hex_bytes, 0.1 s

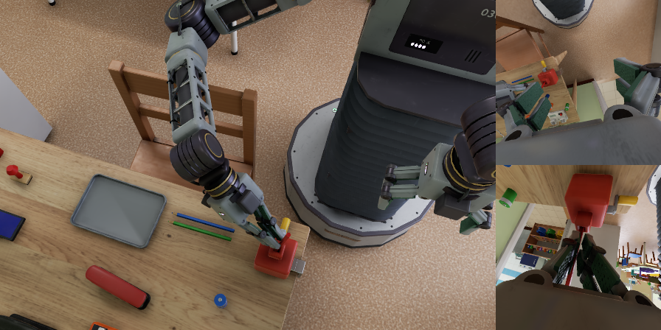R 42 837 220, 58 67 -46, 60 3 80, 7. L 270 628 211, 0 100 0, 95 0 -32, 112. Camera 987, 0 91 41, 100 0 0

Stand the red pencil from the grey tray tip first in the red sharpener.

800800800800800800C57800801800800800800000
